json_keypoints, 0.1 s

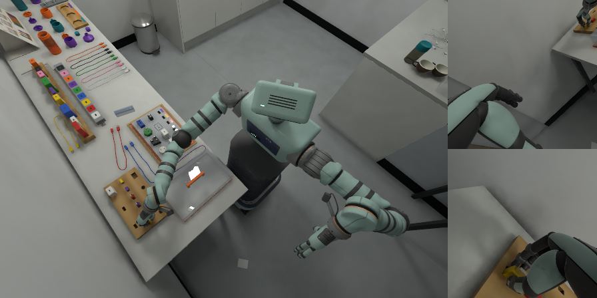R 718 -97 44, -1 0 -100, 100 -5 -1, 11, tips 13 25 104, 20 48 106, 5 48 105. L 352 371 306, 0 0 -100, -100 0 0, 81, tips 13 10 103, 18 -89 104, 3 -90 105. Base. Camera 596 174 1019, -34 -28 -90, -72 69 6
{"right": {"points": [718.4, -97.7, 163.6, 702.4, -96.6, 43.7, 733.0, -98.0, 43.5], "thumb": [13.0, 24.8, 104.2], "index": [19.9, 47.8, 105.8], "middle": [5.3, 48.2, 105.4]}, "left": {"points": [351.5, 371.9, 425.6, 301.2, 371.3, 305.6, 401.8, 371.4, 305.6], "thumb": [12.7, 10.4, 103.3], "index": [17.8, -89.1, 104.3], "middle": [3.4, -89.6, 105.2]}, "base": [0.0, 0.0, 0.000]}

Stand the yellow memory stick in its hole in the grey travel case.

{"right": {"points": [718.4, -97.8, 163.8, 707.7, -96.9, 43.8, 727.7, -97.8, 43.7], "thumb": [13.0, 26.4, 104.7], "index": [19.8, 43.5, 105.6], "middle": [5.3, 43.3, 105.4]}, "left": {"points": [351.6, 371.7, 425.6, 301.3, 371.3, 305.6, 401.9, 371.4, 305.6]}}
